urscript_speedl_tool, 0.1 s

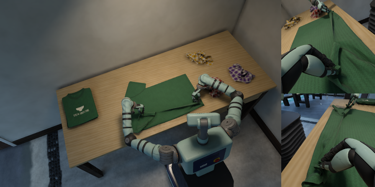R 345 1549 806, 24 76 -60, -97 15 -19, 0, tips 12 29 105, 18 41 105, 7 43 106. L -127 1531 708, 13 93 -35, -82 -10 -57, 0, tips 12 -30 106, 18 -43 106, 2 -43 106. Base. Camera 2394, -8 86 50, 100 9 0

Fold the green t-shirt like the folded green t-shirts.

speedl(in_tool([-0.031, 0.002, 0.001, 0.00, 0.00, 0.00]), a=5) # right
rq_move(254) # right
set_thumb([0.000, 0.000, 0.000]) # right
set_index([0.000, 0.000, 0.000]) # right
set_middle([0.000, 0.000, 0.000]) # right
speedl(in_tool([-0.114, -0.026, 0.029, 0.03, 0.21, -0.05]), a=5) # left
rq_move(255) # left
set_thumb([0.000, 0.000, 0.000]) # left
set_index([0.000, 0.000, 0.000]) # left
set_middle([0.000, 0.000, 0.000]) # left
set_base([0.000, 0.000, 0.00])
